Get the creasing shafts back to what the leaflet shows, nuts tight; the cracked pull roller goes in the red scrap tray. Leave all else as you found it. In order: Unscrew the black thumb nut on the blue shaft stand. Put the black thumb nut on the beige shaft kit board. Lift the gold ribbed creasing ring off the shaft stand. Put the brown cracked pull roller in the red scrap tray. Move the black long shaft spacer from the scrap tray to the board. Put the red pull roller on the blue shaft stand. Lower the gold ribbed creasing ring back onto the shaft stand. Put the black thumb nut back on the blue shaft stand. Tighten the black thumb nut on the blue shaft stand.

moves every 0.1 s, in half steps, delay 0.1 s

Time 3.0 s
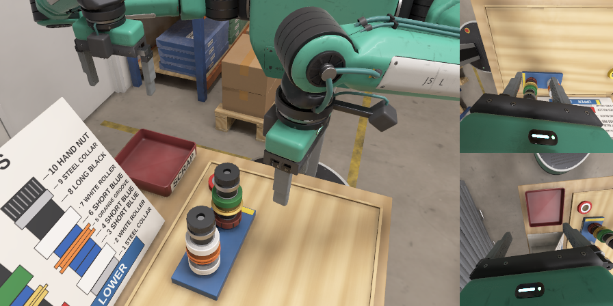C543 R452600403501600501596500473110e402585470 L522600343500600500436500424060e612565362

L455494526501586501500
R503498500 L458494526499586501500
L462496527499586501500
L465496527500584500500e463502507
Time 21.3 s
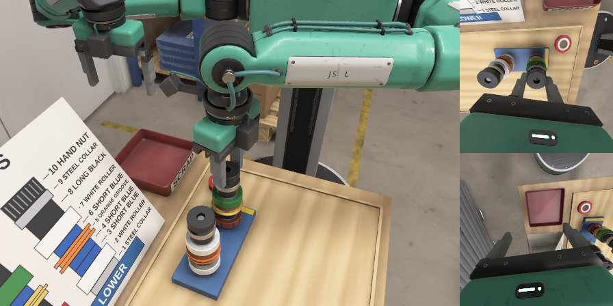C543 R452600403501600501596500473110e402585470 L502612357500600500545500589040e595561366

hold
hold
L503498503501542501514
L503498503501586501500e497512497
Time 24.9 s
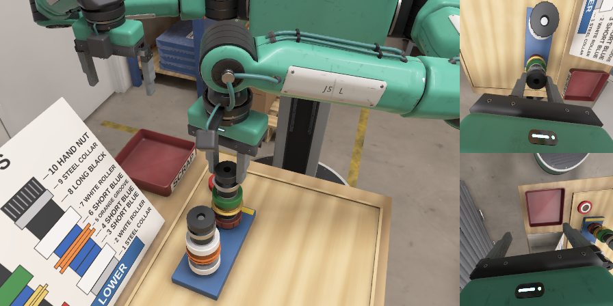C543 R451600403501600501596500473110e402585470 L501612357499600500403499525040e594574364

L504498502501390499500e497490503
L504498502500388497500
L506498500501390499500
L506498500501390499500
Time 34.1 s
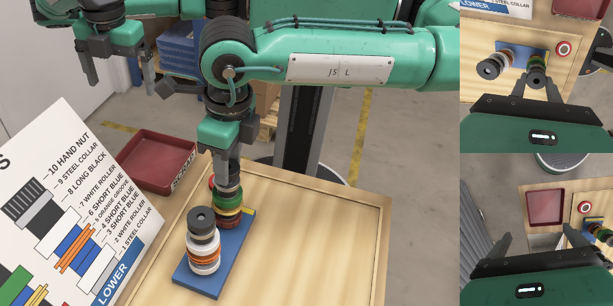C543 R452600403501600501596500473110e402585470 L502609357500600500541500591040e595561366

L527486482500498500500
L548504469500496500500e538502491
L565522461500494500500e556512486
L573542458500494500500e561524483
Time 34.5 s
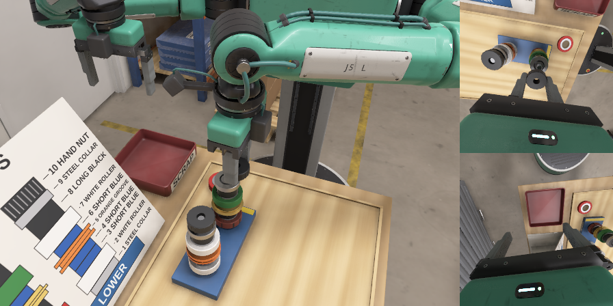C543 R451600403501600501596500473110e402585470 L509608352500600500539500592040e604562364

L570554461500496500500
L565564464500496500500
L562568466500496500500
L560574471500496500500
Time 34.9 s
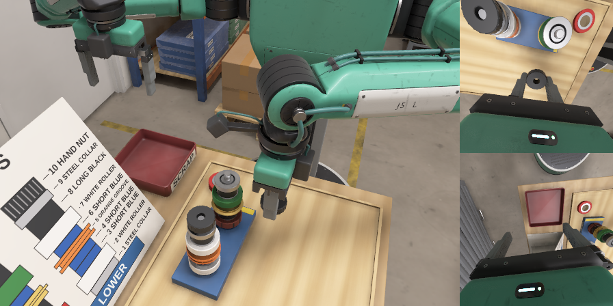C543 R452600403501600501596500473110e402585470 L523621344499600500536500593040e617569361

L557576473500496500500e544538494
L550574477500496500500e538534497
L543570481500496500500
L530556488
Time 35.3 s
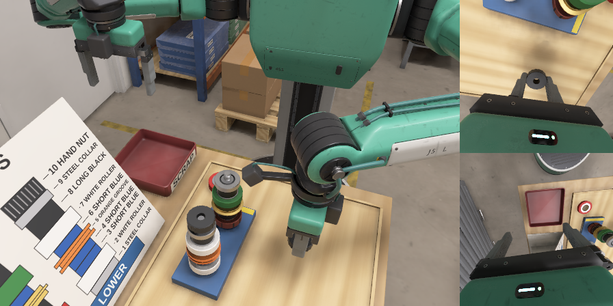C543 R452600403501600501596500473110e402585470 L534638338500600500533500594040e626577360

L517542495
L508528500
L504520502
L501510501
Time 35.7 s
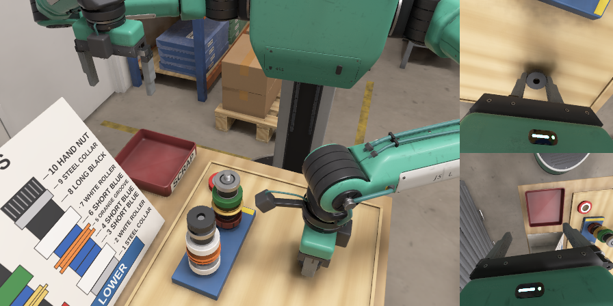C543 R452600403501600501596500473110e402585470 L538646336500600501532500595040e628582360

L501502501
hold
hold
L501498501
hold
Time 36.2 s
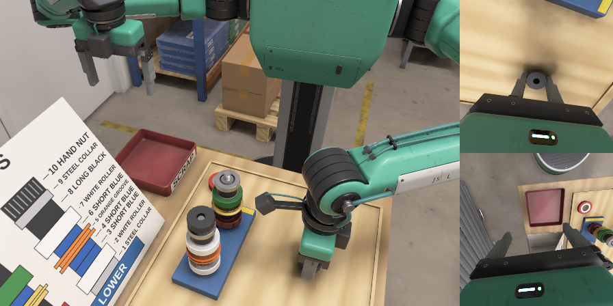C543 R452600403501600501596500473110e402585470 L538647336500600500532500595040e628582360

hold
hold
L501500501500500500520
hold
L501502501
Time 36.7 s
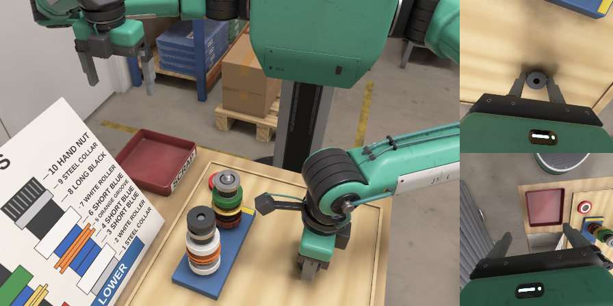C543 R452600403501600501596500473110e402585470 L537647336500600501532500595060e628582360

hold
L504494502
L504482502
L501468501
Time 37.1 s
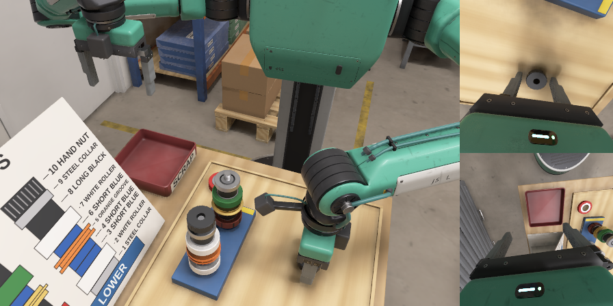C543 R452600403501600501596500473110e402585470 L538646336500600501532500595060e628581360

L501452501
L498444504500500503500
L490448510503498511500
L474456519508498523500
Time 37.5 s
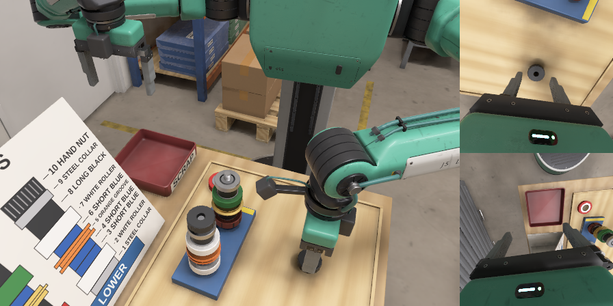C543 R452600403501600501596500473110e402585470 L536636337496600501532500595060e629578360

L454460533512498536500e517512500
L438462545514498544518e520522501
L426462553516498549500e513536499
L423466553517498550500e510546499
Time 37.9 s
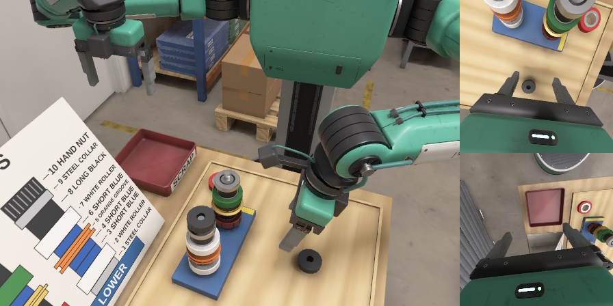C543 R452600403501600501596500473110e402585470 L523627346467594511531500595078e633582360

L426474553517498550500
L439480544514496544500
L457486530510496534500
L474492519506498521500
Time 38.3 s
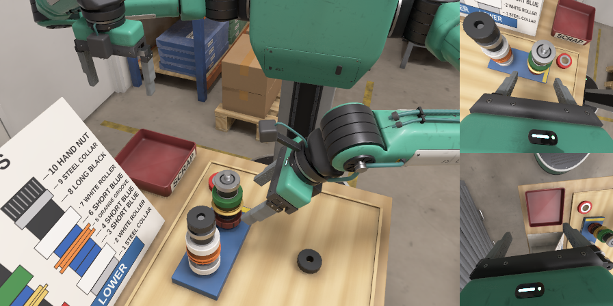C543 R452600403501600501596500473110e402585470 L510623355439577518529500596078e635592361

L490496510503500511500
L498498504
hold
hold
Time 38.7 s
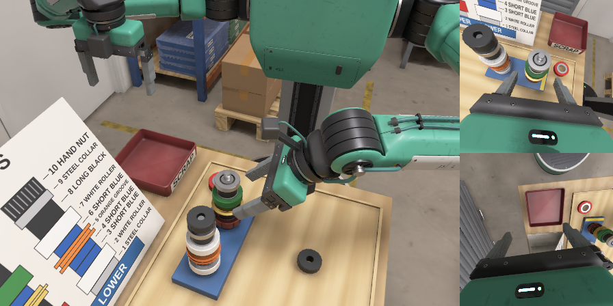C543 R452600403501600501596500473110e402585470 L508623355436574519529500596078e635594361

hold
L493508504
L484516507
L474526508
L470532509
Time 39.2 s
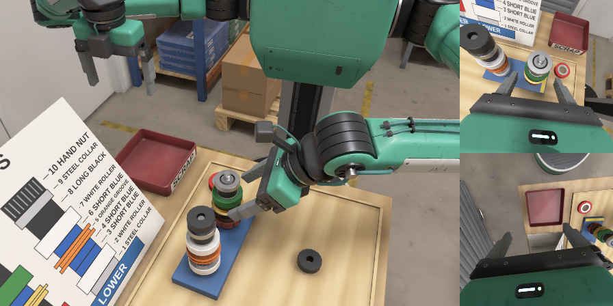C543 R452600403501600501596500473110e402585470 L505626356436574519529500596078e632595360

L471528508
L479518506
L490510504
hold
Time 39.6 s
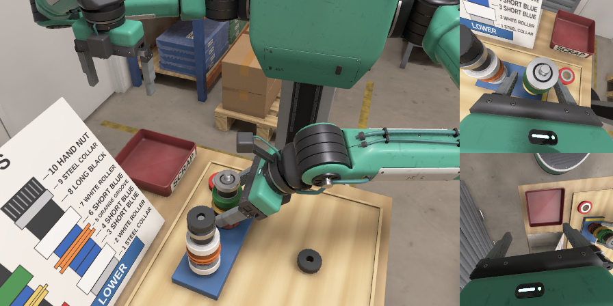C543 R451600403501600501596500473110e402585470 L499631357436574519529500596078e627598360

hold
L503498503500500500468
hold
hold
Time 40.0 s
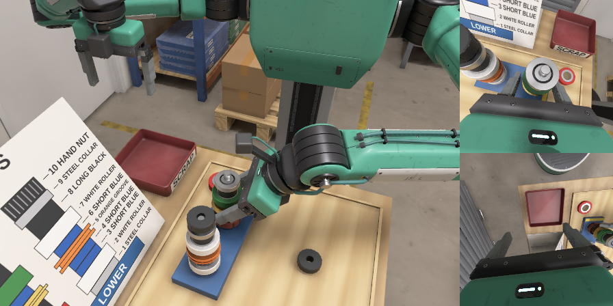C543 R452600403501600501596500473110e402585470 L499631358436574519529500596057e627598360

hold
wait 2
R506502500503508500464e500490497 L503486500e496488498
R511510497507518499500e502480496 L503470500
R524518491511534495500e506468486 L503442500
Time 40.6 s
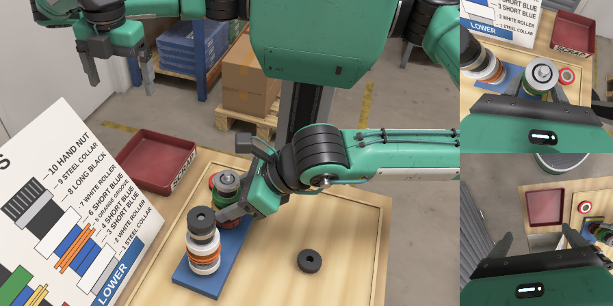C543 R452601403501600503595500469085e402583470 L499630358436574520529499596057e627596360

R534524484516548491500e508468479 L503422500
R545530474519556488500e511482465 L503416500
R553538466520562484500e511502459 L503418500
R562542458518564481500 L507434499
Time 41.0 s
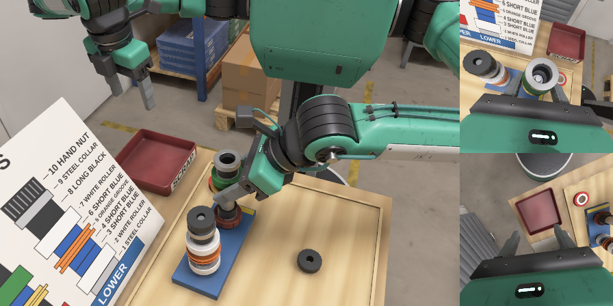C543 R460607398511598514577500436074e404579464 L499615358436574520529500596057e626587360

R566544451515566478500 L517452498
R568544444512566478500 L543472493
R573542437509566475500 L570492484
R573538431505566473500 L586520477
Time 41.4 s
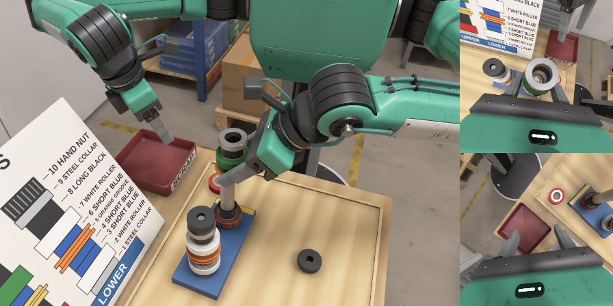C543 R473617387534593514537500407074e407584455 L505606356436574519529500596057e633586360

R569536430502566473500 L588542477
R561532431499566473500 L580550477e567530516
R556528434495564472500 L567546481
R546522440492562474500 L550532489
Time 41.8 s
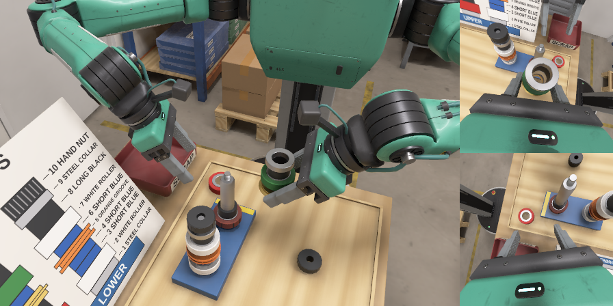C543 R488625371554584494488501401074e408591452 L523616350436574519529500596057e649592364

R537516449491554479500 L534516495
R526510464491540484500 L517502498
R518506478493526490500
R509500489496512496500
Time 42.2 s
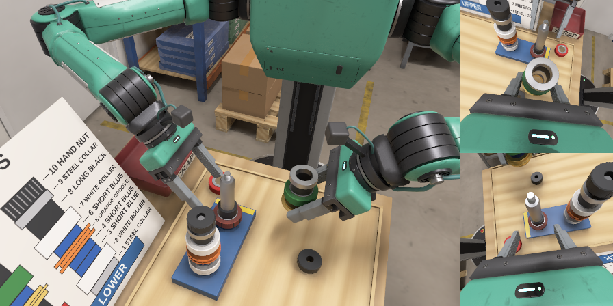C543 R495629361559575471455501411074e408594453 L529619349436574519529500596057e653594365

hold
L503498503
hold
hold
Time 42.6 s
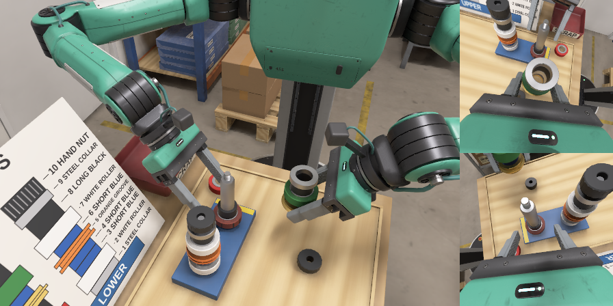C543 R495630360559574468452500412074e408594452 L529620349436574519529500596057e653594365

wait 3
R501498504 L500496503
hold
L500496503
hold
hold
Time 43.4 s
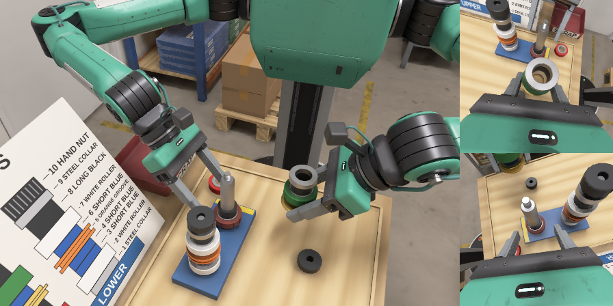C543 R495630360559574468452500412074e408594453 L529619349436574519529500596057e653594365

R507504499
R513510496
R520520495
R526526492
R529530489
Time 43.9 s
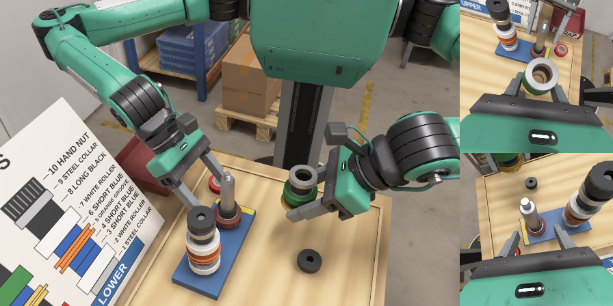C543 R498633359559575468452500412074e410596449 L529619349436574519529500596057e653594365

R526528489
R521522494
R516514496
R508506500
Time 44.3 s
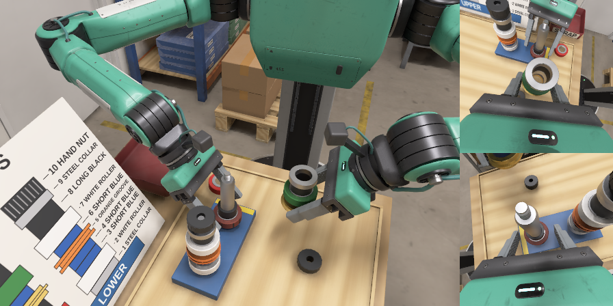C543 R503639357559575468452500412074e412599446 L529619349436574519529500596057e653594365

hold
hold
R501498501497500500468
hold
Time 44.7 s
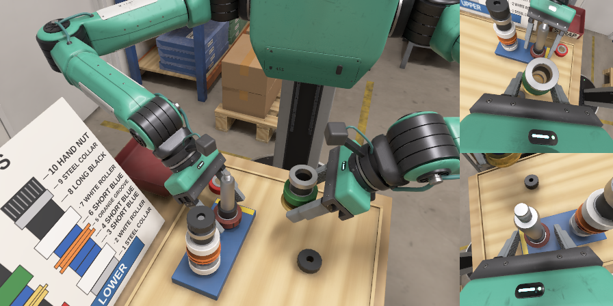C543 R504640357559574468452500412064e412599446 L529619349436574519529500596057e653594365

R501498501500500500500
hold
hold
hold
R501484501
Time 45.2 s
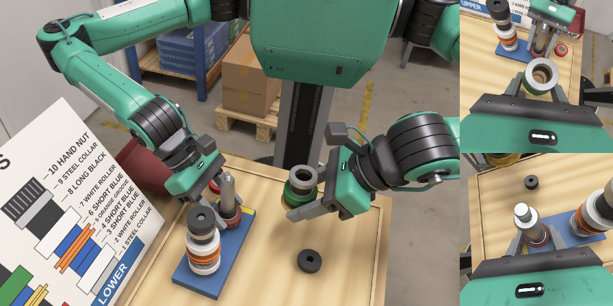C543 R504640357559574468452500412053e412599446 L529619349436574519529500596057e653594365

R501468501
R501446504
R501428504e499464496
R501414501
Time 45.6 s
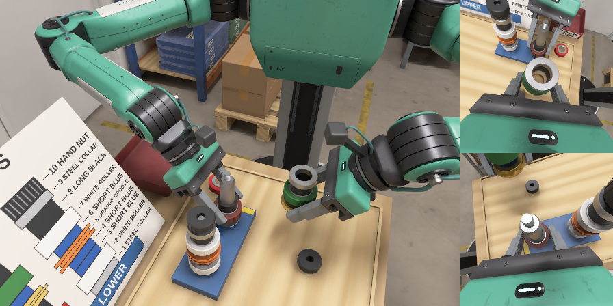C543 R504632357559574468452500412053e411594445 L529619349436574519529500596057e653594365

R501410501
R500412503
R501422504
R498438507
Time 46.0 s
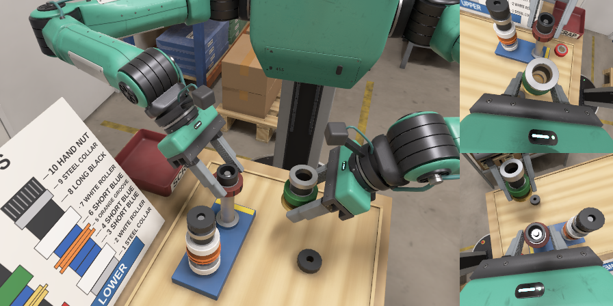C543 R504613357559574468452500412053e412587444 L529619349436574519529500596057e653594365

R493458513500502500500
R476478530500504500500
R459496550500506500500
R443516565499508499500
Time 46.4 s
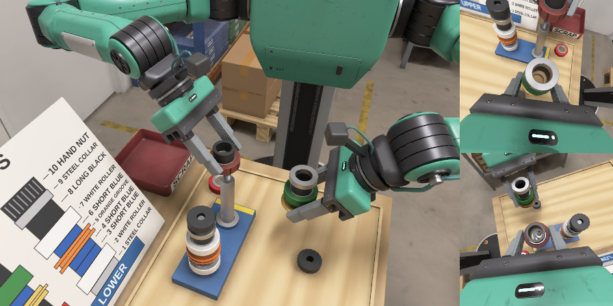C543 R500606361558575466450500413053e408585451 L529620349436574520529500596057e653594365

R436530572500508500500
R433538572500506500500e466514601
R434544567500506500500e476512600
R434550565500506500500e482514600
